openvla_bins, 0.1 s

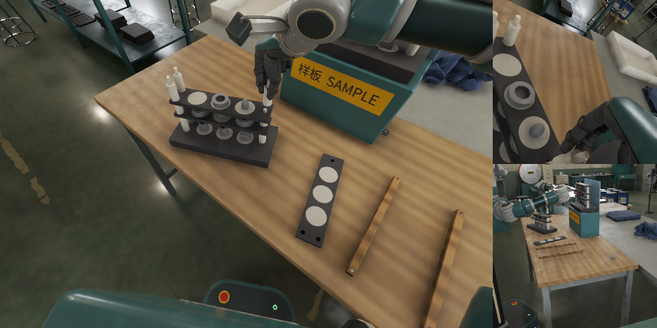R 46 -163 459, 1 56 83, -33 -78 53, 11, tips 15 31 124, 24 56 126, 6 60 125, -10 43 56, -22 42 51. Base. Camera 503, 0 -55 -84

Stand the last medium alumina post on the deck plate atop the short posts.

127 130 132 126 128 128 0 128 128 128 128 128 128 128 128 128 128 128 128 128 128 128 128 128 128
